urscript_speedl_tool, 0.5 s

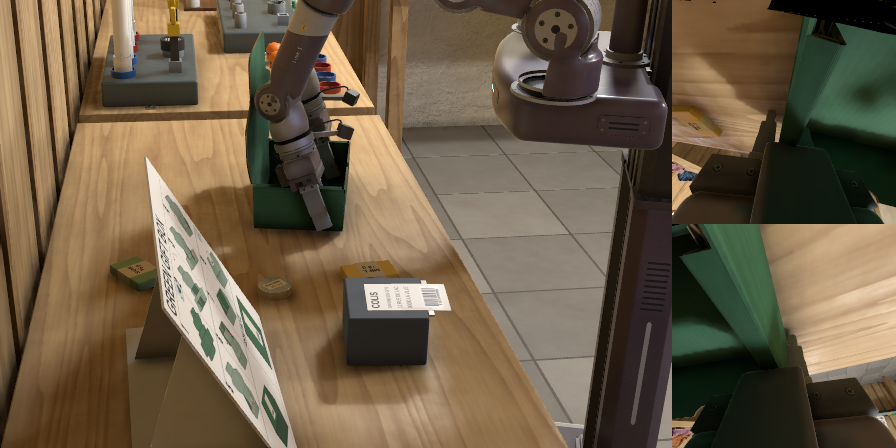R 7 747 1884, 35 94 -1, 5 -1 100, 13. L -7 744 1645, 36 92 -14, 10 11 99, 24. Base. Camera 1568, 1 42 91, 100 -2 0

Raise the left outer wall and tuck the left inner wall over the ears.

speedl(in_tool([-0.001, 0.000, 0.000, 0.00, 0.00, 0.00]), a=5) # right
rq_move(232) # right
speedl(in_tool([0.003, 0.001, 0.007, 0.00, -0.01, 0.00]), a=5) # left
rq_move(191) # left
set_base([0.000, 0.000, 0.000])
